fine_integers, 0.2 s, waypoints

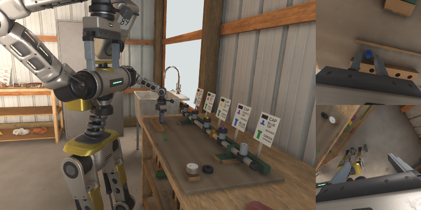R 256 -311 467, 0 0 -100, 0 -100 0, 110. L 146 551 41, 0 0 -100, 54 -84 0, 35. Base. Camera 598 -825 499, -32 92 -23, 94 33 2
25574,-31097,46715,-31392,-12,32,11000,14594,55053,4137,30113,8814,-25,3490,0,0,0

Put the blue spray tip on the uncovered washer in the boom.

25566,-31110,46712,-31392,-12,31,11000,14591,55021,3590,30115,8842,13,3490,-1,-2,-4
